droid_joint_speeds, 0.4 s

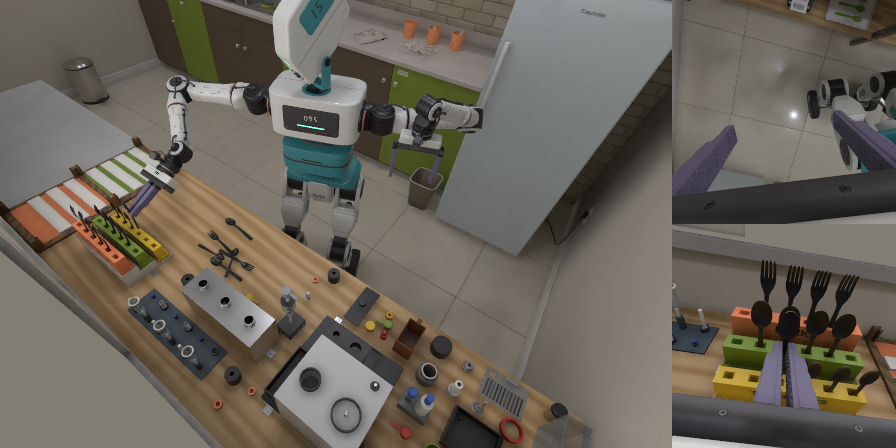R joints 70 91 -88 119 11 -49 89, 542 -512 170, 84 -34 -43, -37 -93 0, 6. L joints 87 105 -47 139 122 -114 41, 199 379 264, 0 0 -100, 0 -100 0, 128. Torso joints 328. Base. Camera 1148 314 1016, -65 -13 -75, -24 97 4

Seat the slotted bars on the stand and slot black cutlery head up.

[-0.09, -0.06, -0.07, -0.05, -0.26, -0.02, 0.24, 1.00, 0.00, 0.00, 0.00, 0.00, 0.00, 0.00, 0.00, 0.00, 0.000, 0.000, 0.000, 0.000]
